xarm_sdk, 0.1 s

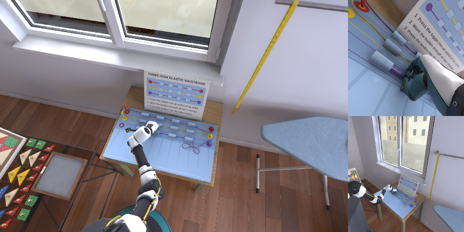R 482 -526 -3, -6 -5 -100, 66 -75 0, 0, tips 18 37 107, 19 53 108, 7 43 74, -10 40 66, -22 39 60. Base. Camera -13 -364 1118, 40 -27 -88, -58 -81 -1
arm.set_servo_cartesian([481.6, -525.5, -3.0, 180.0, 4.5, 41.1])
arm.set_gripper_position(0)
arm.move_thumb(17.9, 36.8, 106.7)
arm.move_index(19.3, 53.1, 108.1)
arm.move_middle(6.6, 43.1, 73.7)
arm.move_ring(-9.7, 40.1, 65.6)
arm.move_little(-21.6, 39.4, 59.7)
base.move(0.0, 0.0, 0.0)

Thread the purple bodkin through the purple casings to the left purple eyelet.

arm.set_servo_cartesian([485.7, -521.8, -4.0, 180.0, 4.5, 41.1])
arm.move_thumb(17.4, 39.7, 106.7)
arm.move_index(18.8, 50.6, 107.6)
arm.move_middle(6.6, 43.2, 73.3)
arm.move_ring(-9.8, 40.3, 65.5)
arm.move_little(-21.4, 39.4, 59.5)
